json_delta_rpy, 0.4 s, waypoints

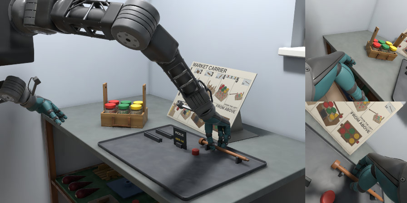R 449 -628 32, -4 -13 -99, 97 -25 -1, 25, tips 15 27 125, 24 67 125, 6 67 125, -10 40 66. L 193 -81 84, 40 -56 -72, -71 -69 15, 96, tips 15 12 123, 21 -106 124, 4 -106 125, -13 -107 122. Base. Camera -543 -1120 474, 76 60 -25, 62 -78 0

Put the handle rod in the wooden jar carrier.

{"right": {"position": {"x": 0.1, "y": 0.0, "z": 0.4}, "grip": 0.13, "thumb": {"thumb_x": 0.1, "thumb_y": 7.3, "thumb_z": 0.1}, "index": {"index_x": 0.0, "index_y": -6.2, "index_z": 0.1}, "middle": {"middle_x": 0.0, "middle_y": -6.1, "middle_z": 0.1}, "ring": {"ring_x": 0.0, "ring_y": 0.0, "ring_z": 0.1}}, "left": {"position": {"x": -0.1, "y": 0.2, "z": 0.0}}, "base": {"forward": 0.1, "left": 0.0, "turn_left": 0.0}}
